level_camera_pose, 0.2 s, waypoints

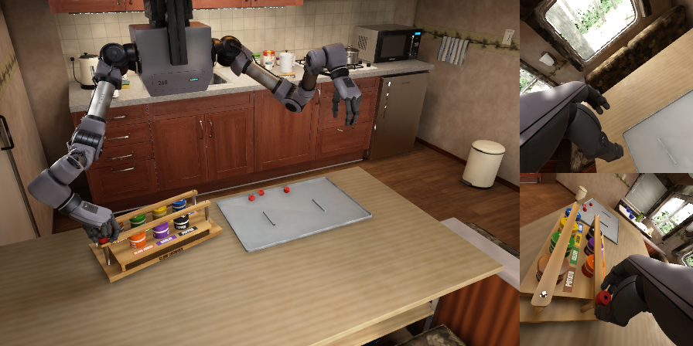R -463 710 894, 0 100 -1, 98 0 21, 29, tips 15 25 124, 23 70 125, 5 69 125, -11 40 66, -27 38 60. L 293 459 1253, 1 100 0, -43 0 90, 66, tips 15 -6 125, 24 -88 125, 5 -87 126, -11 -40 66, -27 -38 59. Base. Camera 1673, 0 48 88, 100 -1 0
R384678473500600499598500521029t500500500i500500500m500500500r500500500l500500500 L573615563501600500457500590066t500500500i500500500m500500500r500500500l500500500 B500500500

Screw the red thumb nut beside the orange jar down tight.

R384677474501600500592499540020t500501500i499494500m500496500 L573615563500600500457500590066i500499500m500500499r500500499
